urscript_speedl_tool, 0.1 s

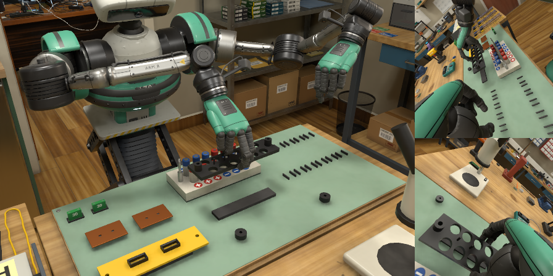R 49 472 763, 0 100 1, 52 0 -85, 52, tips 15 12 124, 24 79 125, 6 79 125, -10 41 58, -21 40 53. L 290 412 950, 1 100 0, 75 -1 66, 11, tips 15 -29 124, 16 -65 126, 6 -43 74, -10 -40 66, -22 -39 60. Base. Camera 1475, -1 49 87, 100 3 0

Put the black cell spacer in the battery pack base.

speedl(in_tool([0.001, -0.191, -0.054, 0.00, 0.00, 0.00]), a=5) # right
rq_move(155) # right
set_thumb([0.000, 0.000, 0.000]) # right
set_index([0.000, 0.000, 0.000]) # right
set_middle([0.000, 0.000, 0.000]) # right
set_ring([0.000, 0.000, 0.000]) # right
set_little([0.000, 0.000, 0.000]) # right
speedl(in_tool([0.000, 0.000, 0.000, 0.00, 0.00, 0.00]), a=5) # left
rq_move(226) # left
set_thumb([0.000, 0.000, 0.000]) # left
set_index([0.000, 0.000, 0.000]) # left
set_middle([0.000, 0.000, 0.000]) # left
set_ring([0.000, 0.000, 0.000]) # left
set_little([0.000, 0.000, 0.000]) # left
set_base([0.000, 0.000, 0.00])
